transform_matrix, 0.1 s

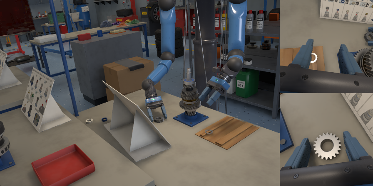R 568 -181 21, 63 44 -64, 57 -82 0, 71. L 628 86 169, 52 -56 -64, -74 -67 0, 55. Base. Camera 1784 224 695, -86 -35 -37, -34 93 -11
right matrix: 0.529 0.570 0.628 0.568 0.363 -0.822 0.439 -0.181 0.767 -0.004 -0.642 0.021; gripper: 0.071
left matrix: 0.430 -0.738 0.520 0.628 -0.475 -0.675 -0.565 0.086 0.768 -0.004 -0.641 0.169; gripper: 0.055
base: 0.000 0.000 0.000

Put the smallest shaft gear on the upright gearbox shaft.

right matrix: 0.529 0.570 0.629 0.568 0.363 -0.822 0.439 -0.182 0.767 -0.003 -0.642 0.020; gripper: 0.043
